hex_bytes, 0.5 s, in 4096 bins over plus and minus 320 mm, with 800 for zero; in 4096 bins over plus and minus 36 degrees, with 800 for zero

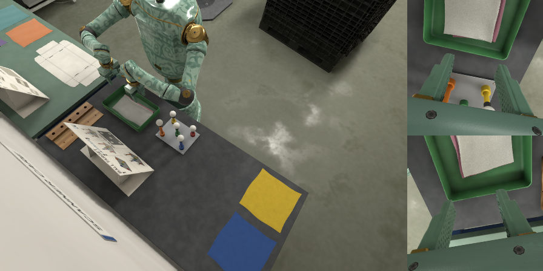R -485 1024 912, 0 100 1, -58 1 -81, 50. L -321 1018 786, 0 100 -1, 59 1 81, 50. Base. Camera 1227, 3 88 47, 100 -4 0

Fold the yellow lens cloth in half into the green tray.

8008008008008008008AC8008008008008008008A880089C800
